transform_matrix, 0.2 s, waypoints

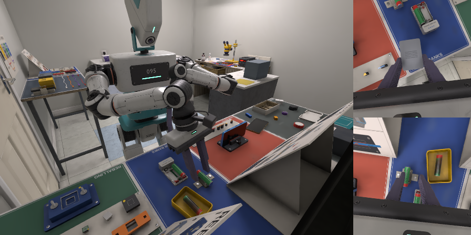R 646 -46 62, 20 18 -96, 13 -98 -16, 38. L 425 -5 61, 35 -20 -92, -17 -97 14, 55. Base. Camera 939 -284 457, -78 41 -48, 48 88 -1
right matrix: 0.970 0.134 0.205 0.646 0.096 -0.978 0.184 -0.046 0.225 -0.159 -0.961 0.062; gripper: 0.038
left matrix: 0.922 -0.170 0.349 0.425 -0.106 -0.975 -0.196 -0.005 0.373 0.144 -0.916 0.061; gripper: 0.055
base: 0.000 0.000 0.000

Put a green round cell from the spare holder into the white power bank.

right matrix: 0.978 0.119 0.173 0.638 0.080 -0.973 0.217 -0.030 0.194 -0.199 -0.961 0.055
left matrix: 0.922 -0.170 0.349 0.425 -0.106 -0.975 -0.196 -0.005 0.374 0.144 -0.916 0.061; gripper: 0.046
